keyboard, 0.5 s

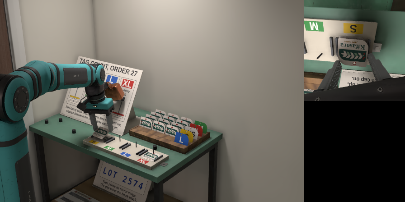R -205 736 1592, 12 99 5, -92 9 39, 58. Camera 786, -1 37 93, 100 2 0

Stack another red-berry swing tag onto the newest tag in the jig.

> d3 f9 q1 j1 x3
